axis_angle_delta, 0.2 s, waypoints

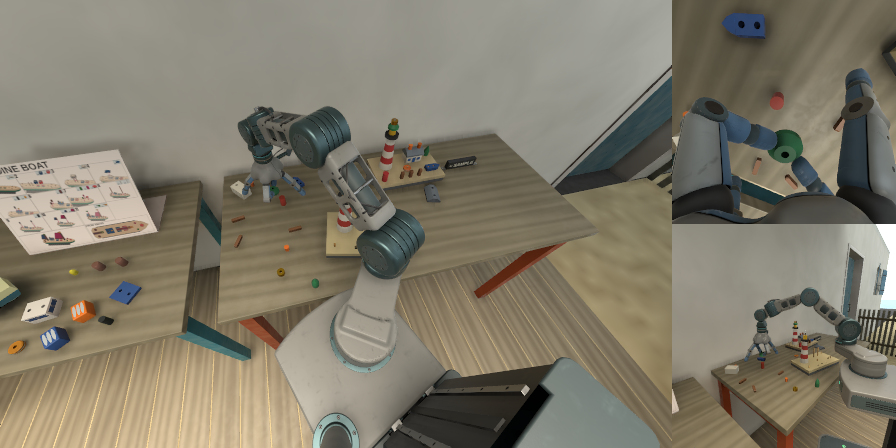R 631 -44 101, 1 0 -100, -81 58 -1, 30, tips 0 -23 128, 107 0 152, 0 26 128, -106 0 151. Base. Head -35 54. Camera -1 121 753, 48 -34 -81, -58 -82 0

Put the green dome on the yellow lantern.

position: -3.5 -3.8 3.3; rotation: -0.02 0.90 -0.44 0.6; gripper: 1.5; thumb: 0.0 0.3 -0.2; index: -0.4 0.0 0.2; middle: 0.0 -0.6 -0.4; ring: 0.6 0.0 0.3
base: 0.0 0.0 0.0
